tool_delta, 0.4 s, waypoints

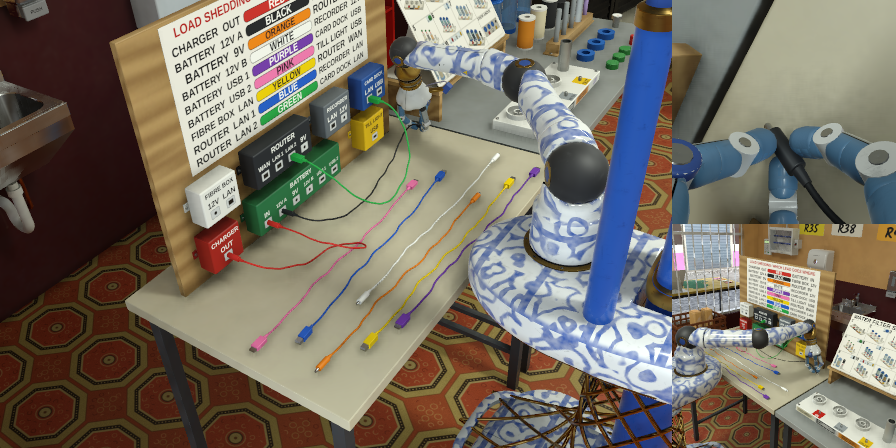R 156 939 1686, 17 95 25, -54 30 -78, 9, tips 0 -14 145, 12 6 146, -10 5 146. Base. Camera 975, -5 60 80, 100 8 0

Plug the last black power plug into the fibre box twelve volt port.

R503500499500500500491t500506497i483493491m515497492
